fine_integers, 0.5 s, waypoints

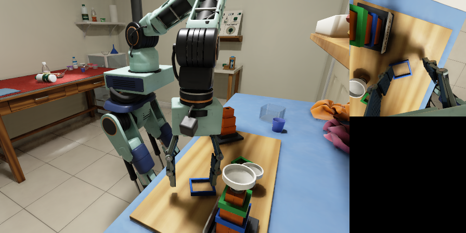R 422 -421 60, -1 -1 -100, -89 -46 1, 79. Camera 547 -772 369, -40 83 -39, 90 43 -2
42243,-42131,5988,26685,-16319,-43,7942

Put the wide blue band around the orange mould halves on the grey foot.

43572,-40410,5934,26492,-16578,-52,7942
